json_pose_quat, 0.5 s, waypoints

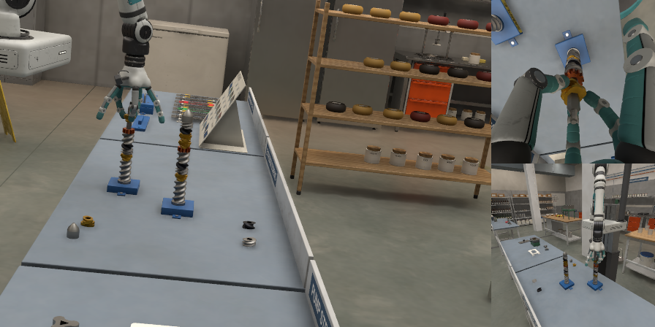R 318 322 230, 0 0 -100, -42 91 0, 30, tips 0 -22 146, 93 -30 144, 14 19 147, -14 19 146, -89 -29 145. Base. Camera 823 -1738 677, -7 97 -25, 99 10 13
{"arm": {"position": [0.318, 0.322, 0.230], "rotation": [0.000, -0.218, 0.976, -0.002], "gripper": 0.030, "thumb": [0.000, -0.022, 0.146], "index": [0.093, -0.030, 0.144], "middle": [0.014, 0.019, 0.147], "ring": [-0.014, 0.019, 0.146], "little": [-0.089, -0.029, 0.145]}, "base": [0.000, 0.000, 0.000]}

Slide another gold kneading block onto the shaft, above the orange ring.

{"arm": {"position": [0.318, 0.321, 0.209], "gripper": 0.016, "thumb": [0.000, -0.018, 0.144], "index": [0.090, -0.030, 0.145], "middle": [0.012, 0.015, 0.145], "ring": [-0.012, 0.016, 0.145], "little": [-0.089, -0.029, 0.146]}}
